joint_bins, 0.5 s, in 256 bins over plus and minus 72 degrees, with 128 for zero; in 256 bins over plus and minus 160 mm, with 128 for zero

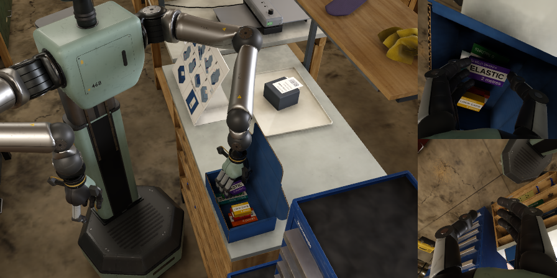R joints 121 61 -122 132 -77 8 32, 397 -294 181, 0 1 -100, -58 82 1, 37, tips 0 -28 145, 23 26 146, 0 26 147, -23 27 147. L joints 96 29 -117 89 -63 7 53, 562 171 56, -1 -5 -100, 13 99 -5, 70, tips 0 47 145, 23 -37 147, 0 -41 147, -23 -32 146. Torso joints 810. Base. Camera 1178 -496 1225, -52 46 -72, 67 74 -1

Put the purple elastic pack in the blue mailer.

128 128 128 128 128 128 128 74 128 128 128 128 128 128 128 128 128 128 128 128 128 128 128 128 128 128 128 147 128 135 128 128 124 128 128 120 129 128 126 128 128 128 128 128
